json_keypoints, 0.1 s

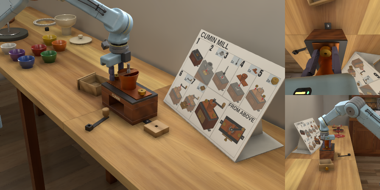R 569 -321 112, 1 0 -100, 97 23 1, 35. Base. Camera -138 -1375 672, 54 71 -45, 79 -61 1
{"arm": {"points": [568.8, -321.0, 232.3, 542.6, -327.2, 112.1, 596.2, -314.6, 112.4]}, "base": [0.0, 0.0, 0.000]}

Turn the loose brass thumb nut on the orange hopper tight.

{"arm": {"points": [564.1, -314.1, 232.6, 545.7, -331.5, 112.5, 584.4, -296.6, 112.8]}, "base": [0.0, -0.1, 0.000]}
